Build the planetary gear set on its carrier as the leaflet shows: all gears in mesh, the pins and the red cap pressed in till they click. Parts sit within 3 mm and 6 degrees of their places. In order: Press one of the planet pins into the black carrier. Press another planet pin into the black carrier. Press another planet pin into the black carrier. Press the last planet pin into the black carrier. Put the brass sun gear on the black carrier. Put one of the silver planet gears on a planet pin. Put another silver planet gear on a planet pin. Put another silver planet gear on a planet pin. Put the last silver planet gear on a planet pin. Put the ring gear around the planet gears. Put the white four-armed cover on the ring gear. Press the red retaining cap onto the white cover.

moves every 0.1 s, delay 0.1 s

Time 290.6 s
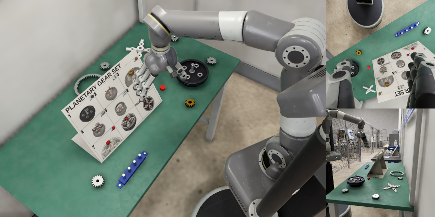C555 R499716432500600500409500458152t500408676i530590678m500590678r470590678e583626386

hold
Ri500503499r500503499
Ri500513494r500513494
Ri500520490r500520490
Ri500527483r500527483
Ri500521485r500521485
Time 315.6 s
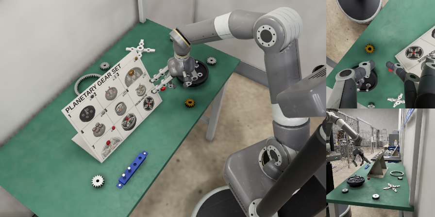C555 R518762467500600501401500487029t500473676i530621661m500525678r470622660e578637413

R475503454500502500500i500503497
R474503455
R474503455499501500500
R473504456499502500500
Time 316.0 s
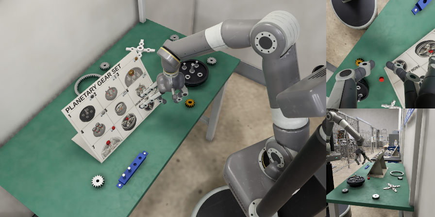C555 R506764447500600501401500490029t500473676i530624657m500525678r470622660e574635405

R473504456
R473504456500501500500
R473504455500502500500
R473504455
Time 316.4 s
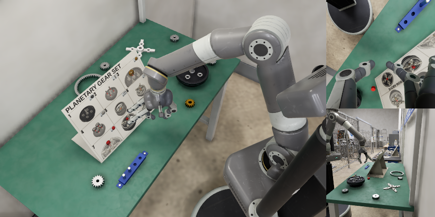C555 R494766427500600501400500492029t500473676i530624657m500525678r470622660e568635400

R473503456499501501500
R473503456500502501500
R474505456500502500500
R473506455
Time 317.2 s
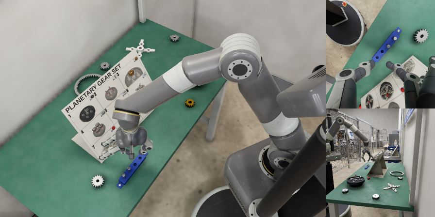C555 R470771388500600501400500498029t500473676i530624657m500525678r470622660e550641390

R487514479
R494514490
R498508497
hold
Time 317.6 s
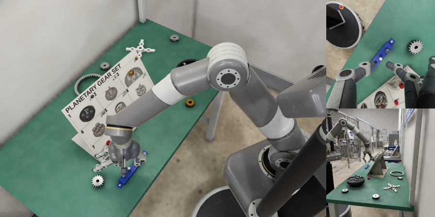C555 R465777380500600501400500498029t500473676i530624657m500525678r470622660e542646387

hold
hold
hold
R499507501499501500500t500505500m500495500r500503497
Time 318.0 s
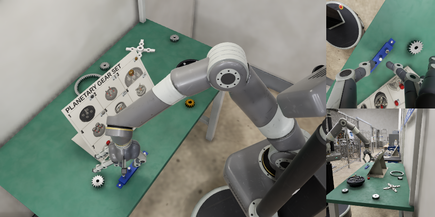C555 R465777380500600501400500498029t500473676i530624657m500525678r470622660e542646387

R499514501
R499519502t500505500m500495500
R500520500t500505500m500494500
R500517500t500505500m500495500
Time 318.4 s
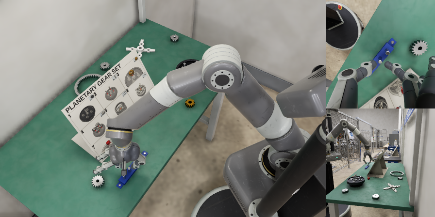C555 R465783380500600500400500499019t500477676i530624657m500520678r470621660e539648388

R500513500t500505500m500494500
R500506500t500505500m500494500
Rt500505500m500494500
Rt500501500m500497499
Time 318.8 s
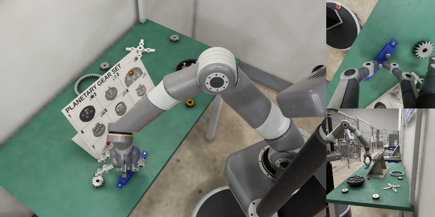C555 R465788380500600500400500499009t500482676i530624657m500514679r470621660e537651388

Rt500503498i500496503m500493496r500502499
Rt500505497i500493506m500490495r500497503
Ri500492506m500491496r500492506
Rt500506498i500492506m500491497
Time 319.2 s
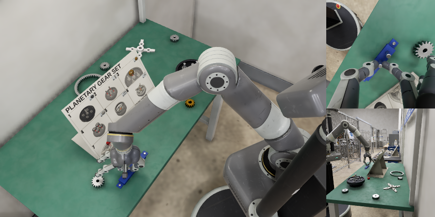C555 R465788380500600500400500499007t500482676i530620661m500513678r470620661e537651388

Rt500506498i500492506r500492506
R500498500i500492505r500492505
R500489500i500492505r500492505
R502479503i500492505r500492505
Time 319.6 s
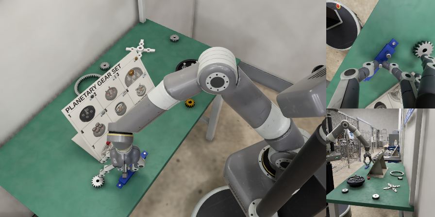C555 R465787380500600500400500499007t500483675i530609668m500513678r470609669e537651388

R509473514500499500500i500492505r500492505
R518473527i500492505r500493504
R524479537500499499500i500492504r500496502
R527486543500499499500
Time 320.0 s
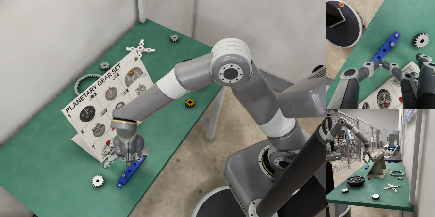C555 R470776388499600500400499497007t500483675i530600674m500513678r470600674e545644390

R528492544500499499500r500498500
R528494545500498500500
R529495545500498500500i500498501r500497501
R529496545500498499500
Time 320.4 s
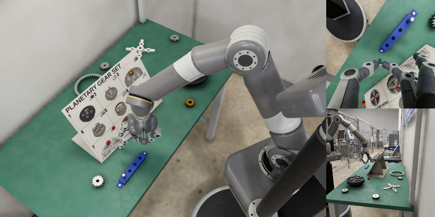C555 R483772408499600500400499495007t500483675i530596676m500513678r470597675e556639396

R528497545
R528497544500499499500
R529497544500498500500
R529497545501498500500
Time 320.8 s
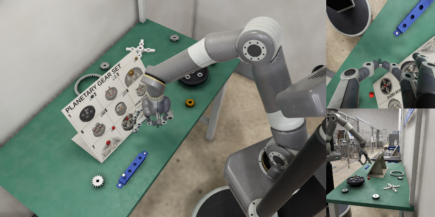C555 R495771428500600499400500492007t500483675i530594676m500513678r470596676e564637402

R529497545
R528497545500499499500
R528497545500498499500
R529497545500498500500
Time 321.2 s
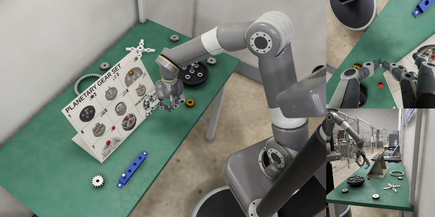C555 R508770448500600500401500490007t500483675i530594676m500513678r470596676e571637407

R529497545500498500500
R528497545
R528497545501499500500
R529497545501498500500
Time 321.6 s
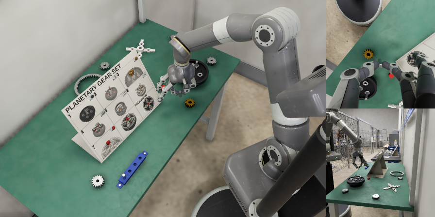C555 R520768468500600499401500487007t500483675i530594676m500513678r470596676e577638414

R529498545
R528499545500499499500
R528500545500498500500
R528502544501498500500
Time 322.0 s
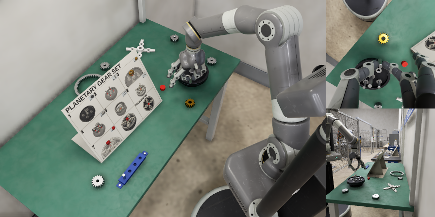C555 R533768488500600499401500484007t500483675i530594676m500513678r470596676e582642422

R527505540
R522508534
R514512523
R507513512
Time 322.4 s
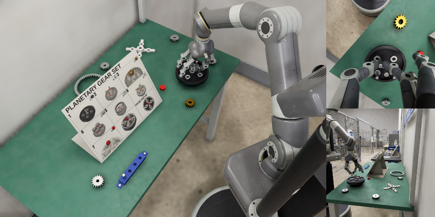C555 R544771504500600500401500483007t500483675i530594676m500513678r470596676e586649431

R503508504
hold
hold
R500500499500499500500
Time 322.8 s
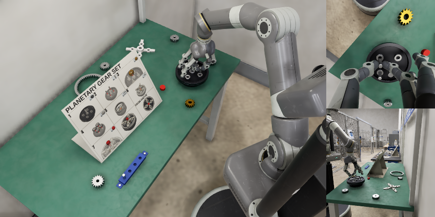C555 R545773506500600500401500483007t500483675i530594676m500513678r470596676e587651434

hold
R500500500
R500500500500500501500
R502502499499500504500
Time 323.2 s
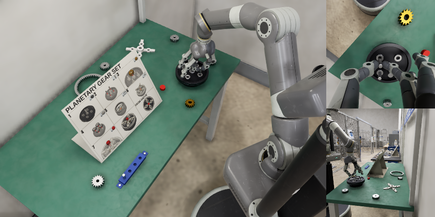C555 R545773506500600500402500482007t500483675i530594676m500513678r470596676e587651434

R504505499498500507500
R504506500498500506500
R502505500
R500504500
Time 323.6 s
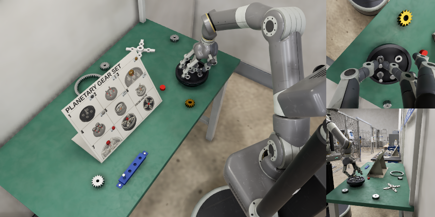C555 R546776506493600498402492482007t500483675i530594677m500513678r470595676e591652435

R501503500
hold
R501501500
hold
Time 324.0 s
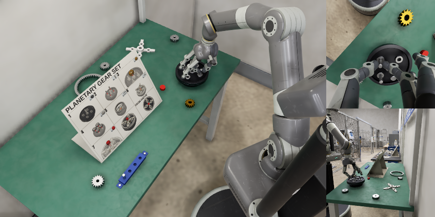C555 R546777506493600498402492482007t500483675i530594677m500513678r470595676e592652436

hold
R501501500t500508498i500502499m500488495r500501499
R501502500t500514495i500505497m500478490r500504498
R501504500t500520491i500504498m500469484r500503499
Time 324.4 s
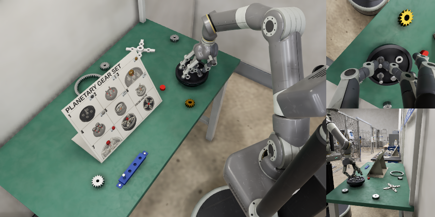C555 R546777506493600498402492482007t500483676i530595676m500513678r470596675e592652436

R501505500i500501500r500501500
R501507500i500498501m500469483r500498501
R501508500r500497501
R501509500i500497501m500469484r500497501
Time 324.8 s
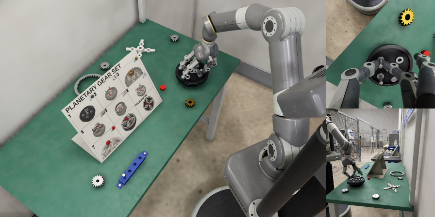C555 R546778506492600498402492482005t500485675i530597675m500513677r470597675e592653436

R501510500
hold
hold
hold
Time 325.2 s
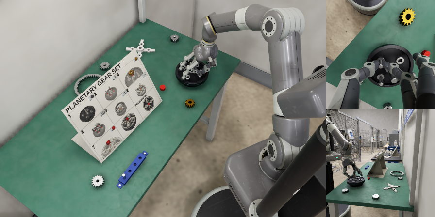C555 R546779506492600498402492482005t500485675i530595676m500513677r470595676e592653437

hold
R501503500t500509496m500483493
R500500500500500500500t500501500m500499500
R500499500t500499500m500501500
R500497500t500498500m500502500
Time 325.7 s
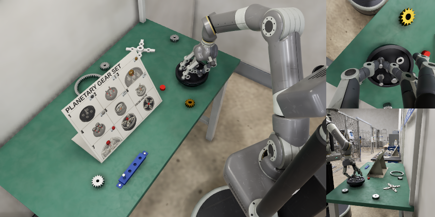C555 R546779506492600498402492482007t500484675i530595676m500514678r470595676e592653437

R499489500500500498500t500496499m500502499
R498479498501500496500t500491500i500509496m500508500r500508496
R491473487502501495500t500490501i500519490m500510500r500519490
R483474473501503495500t500493501i500520488m500507500r500520488
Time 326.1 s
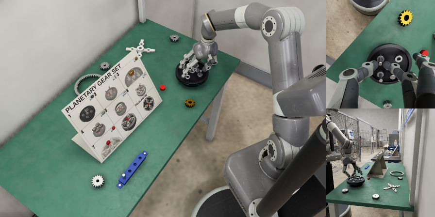C555 R546774506495600499402495482015t500480675i530597675m500518678r470597675e590651434

R476482463500505496500i500516489r500517488
R473491458500507498500i500512491m500501500r500512491
R472496456500508500500t500499500i500508493r500508493
R471498456499509500500i500505496r500504496
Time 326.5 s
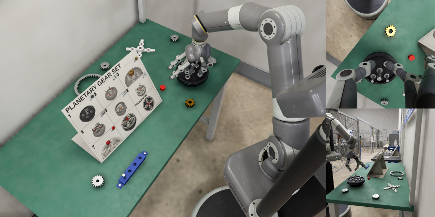C555 R537766491500600500401500489028t500473676i530619661m500525678r470620661e585642423

R471500455499509500500i500502498r500501499
R471501456500509500500i500504496r500503497
R472501456500509500500i500503497r500503497
R472501455499509500500i500503497r500505496
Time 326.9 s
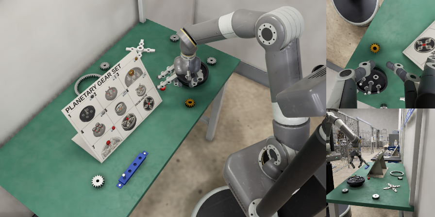C555 R524765471500600501400500503029t500473676i530622659m500525678r470621661e579637414

R471502456499509500500i500504496r500503497
R471502456499509500500
R472501456500509500500r500505496
R472501456500509501500i500503497r500505496
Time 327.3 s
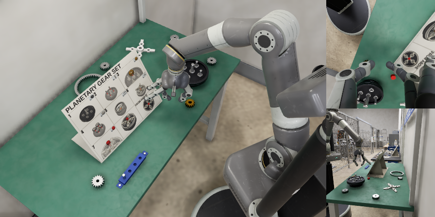C555 R511766451500600500402500518029t500473676i530622660m500525678r470620661e573635406

R472502456500509501500
R472502456499509500500i500503497
R472502455499509500500
R472502455500509500500
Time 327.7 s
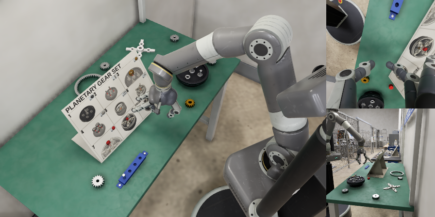C555 R499767432500600500405500532029t500473676i530621660m500525678r470624658e567635399

R472501456500509500500i500503497
R471501456499509501500
R471502456499509501500
R472502456500509500500i500503497
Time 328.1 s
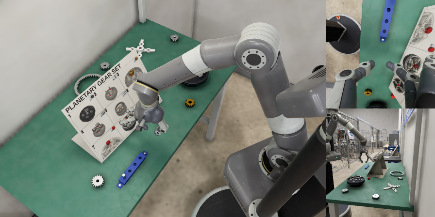C555 R486768412500600500411500545029t500473676i530620661m500525678r470624657e560636393

R472503456500509500500
R471503456500509501500i500503497
R472505456500509501500i500503497
R473506457500508501500i500503497
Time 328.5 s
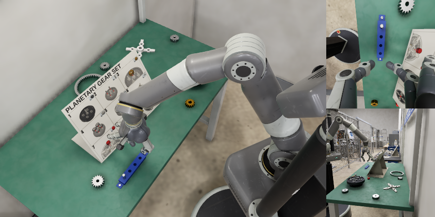C555 R473769393500600500418500558029t500473676i530618662m500525678r470624657e551639386

R475509461499506500500i500503497
R479512467499503500500
R486514479500501501500i500505496e485511496
R493513489
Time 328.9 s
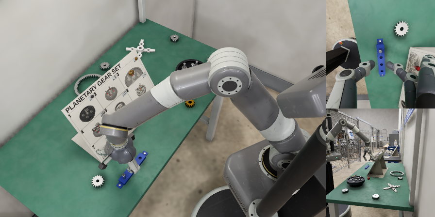C555 R462773375501600500424501565029t500473676i530616665m500525678r470624657e541645380

R498508496i500506495
Ri500505496
Ri500504496
hold
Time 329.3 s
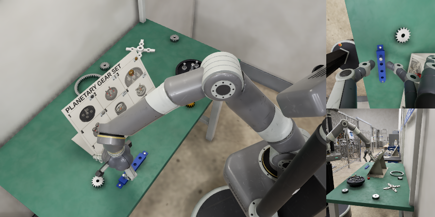C555 R460777372500600500424500565029t500473676i530622660m500525678r470624657e538647380

R500501501t500504500m500496500
R500506501t500505500
R500513502m500496500
R500519502t500505500m500496500
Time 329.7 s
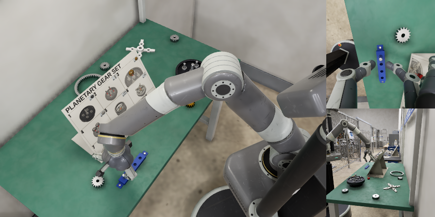C555 R460778373500600500424500565024t500475676i530624657m500523678r470624657e538648380

R499521501t500505500m500496500
R500518500t500505500m500496500
R500512500t500505500m500496500
R501506500t500505500m500496500
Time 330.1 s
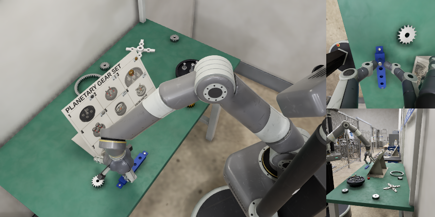C555 R460786373500600500424500565014t500481676i530624657m500518678r470624657e534652381

Rt500505500m500496500
Rt500501500m500499500
R500500500t500502499i500497502m500494498r500498501
Rt500505498i500493506m500491496r500494505
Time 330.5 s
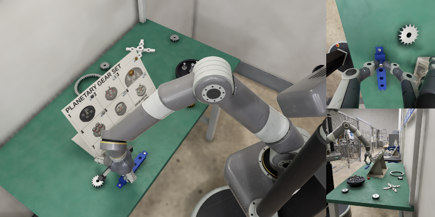C555 R460788373500600500424500565009t500484676i530624657m500516678r470624657e533652381

Ri500492506r500493506
Rt500506498i500492506m500491497r500492506
Ri500492506r500492506
R500498500i500492505r500492506
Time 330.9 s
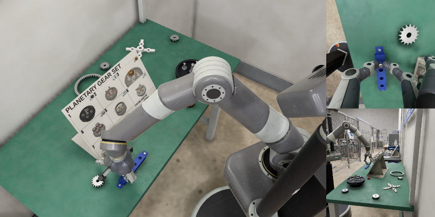C555 R460788373500600500424500565007t500484676i530616663m500515678r470617663e533652381

R500489500i500492505r500492505
R501479502i500492505r500492505
R507471512i500493504r500492505
R514469524i500493504r500492505
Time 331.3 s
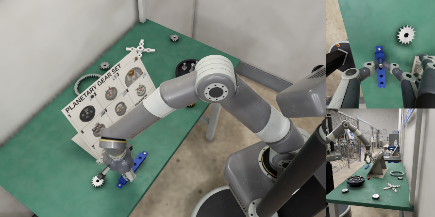C555 R460783373500600500424500565007t500484676i530606670m500515678r470607670e536650381

R519472535i500493504
R522478540i500494503
R524483543i500494503r500499500
R524485544
